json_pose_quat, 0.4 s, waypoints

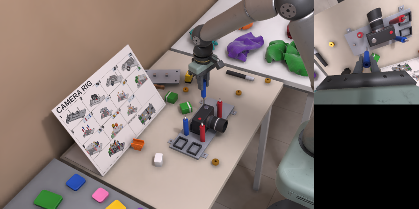R 506 -5 151, 1 0 -100, 25 97 0, 19. Base. Camera -24 941 1063, 47 -57 -68, -83 -55 -10
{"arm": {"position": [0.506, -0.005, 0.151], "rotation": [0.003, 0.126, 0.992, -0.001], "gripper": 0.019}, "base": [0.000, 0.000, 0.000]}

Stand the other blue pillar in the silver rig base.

{"arm": {"position": [0.506, -0.006, 0.124], "rotation": [0.002, 0.126, 0.992, -0.002], "gripper": 0.014}}
